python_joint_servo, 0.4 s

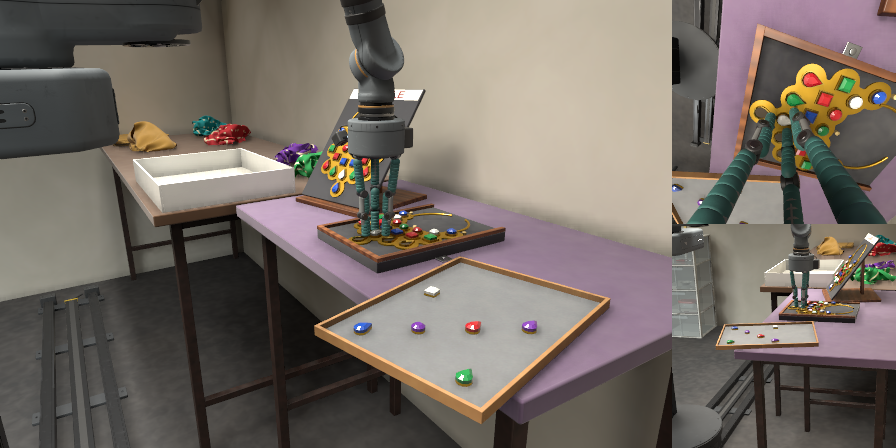R joints 5 -20 62 97 -6 25 39, 585 87 41, -2 0 -100, 51 86 -1, 27. Torso joints 841. Camera 98 -652 325, 46 84 -30, 87 -49 -3
arm.servo_j([0.086, -0.349, 1.085, 1.689, -0.104, 0.443, 0.677])
arm.gripper.move(0.027)
torso.move(0.841)

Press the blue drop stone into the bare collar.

arm.servo_j([0.085, -0.347, 1.087, 1.684, -0.108, 0.451, 0.676])
arm.gripper.move(0.023)
